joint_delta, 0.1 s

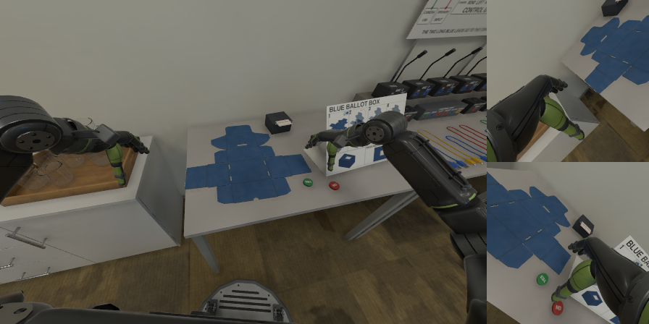R joints 52 50 -39 102 63 -74 10, 542 -244 161, 4 2 -100, 90 44 5, 96, tips 15 -12 123, 21 106 124, 4 106 125, -13 107 122, -28 104 102. L joints 31 70 -3 132 69 -96 41, 391 327 242, 0 0 -100, -100 0 0, 96, tips 15 12 123, 21 -106 124, 4 -106 125, -13 -107 122, -28 -104 102. Torso joints 363. Base. Head 3 46. Camera 102 5 572, 69 4 -72, 6 -100 0

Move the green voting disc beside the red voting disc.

R475498493504466519529500t500505501i500495501m500494500r500494500l500496502 L501500499500500500500500 B500500500
